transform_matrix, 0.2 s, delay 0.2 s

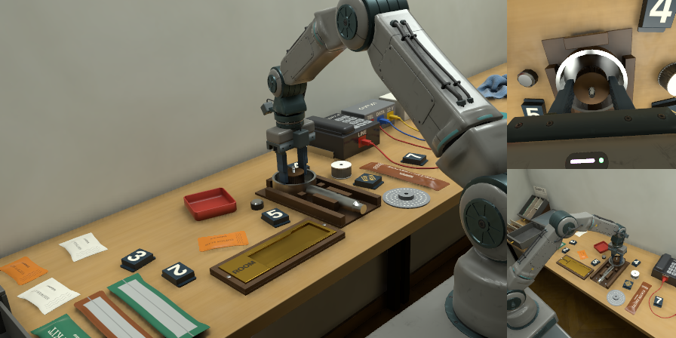R 666 -153 49, 0 -1 -100, 0 -100 1, 49. Camera -254 667 571, 74 -56 -38, -63 -77 -8
matrix: 1.000 -0.001 0.002 0.666 -0.001 -1.000 -0.006 -0.153 0.002 0.006 -1.000 0.049; gripper: 0.049

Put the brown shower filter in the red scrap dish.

matrix: 1.000 -0.001 0.004 0.665 -0.001 -1.000 -0.006 -0.150 0.004 0.006 -1.000 0.100; gripper: 0.046
